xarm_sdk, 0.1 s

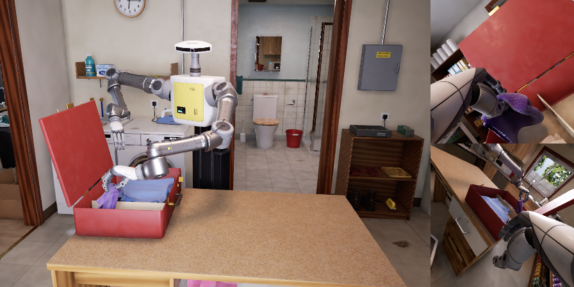R 395 -284 188, 7 11 -99, 57 81 14, 44, tips 14 21 134, 25 81 135, 6 81 135, -11 82 132. L 817 131 175, 30 -51 -81, -41 70 -59, 3, tips 17 -42 134, 27 -61 136, 7 -60 136, -11 -54 130. Base. Camera 1660 1205 729, -80 -53 -27, -55 83 1
right.set_servo_cartesian([394.7, -283.9, 188.3, 172.2, -0.3, 144.9])
right.set_gripper_position(358)
right.move_thumb(13.7, 20.7, 134.1)
right.move_index(24.9, 80.6, 135.3)
right.move_middle(6.2, 80.7, 135.4)
right.move_ring(-11.3, 81.6, 131.8)
left.set_servo_cartesian([817.4, 131.0, 175.3, -144.0, 0.1, -149.7])
left.set_gripper_position(23)
left.move_thumb(17.2, -41.9, 133.7)
left.move_index(26.6, -61.4, 136.1)
left.move_middle(6.8, -60.3, 135.7)
left.move_ring(-10.7, -53.5, 129.8)
base.move(0.0, 0.0, 0.0)

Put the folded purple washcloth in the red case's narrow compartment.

right.set_servo_cartesian([394.5, -283.9, 188.4, 172.1, -0.4, 144.9])
right.set_gripper_position(360)
right.move_thumb(13.5, 21.0, 134.1)
right.move_index(25.0, 80.5, 135.3)
right.move_ring(-11.3, 81.7, 131.8)
left.set_servo_cartesian([818.6, 127.7, 163.4, -142.0, 0.2, -149.7])
left.set_gripper_position(0)
left.move_thumb(23.0, -83.0, 110.9)
left.move_index(20.4, -35.3, 122.9)
left.move_middle(5.8, -46.4, 128.5)
left.move_ring(-10.7, -51.5, 128.6)
base.move(0.0, -0.1, 0.0)
